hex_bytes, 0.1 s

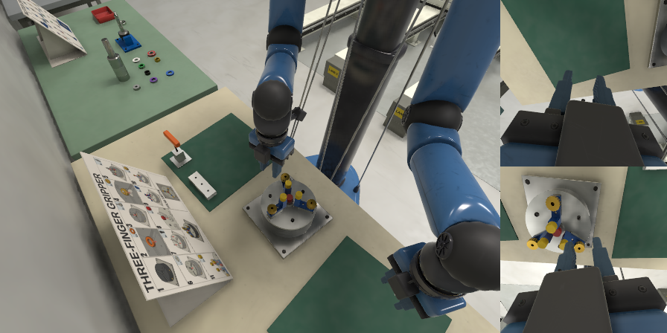R 27 558 386, 0 100 0, -79 0 62, 28. L 247 540 90, 0 100 0, -26 0 97, 35. Base. Camera 763, -4 82 57, 100 5 0

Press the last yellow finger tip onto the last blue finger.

87B90279980080080063D800800800800800800A1E800800800
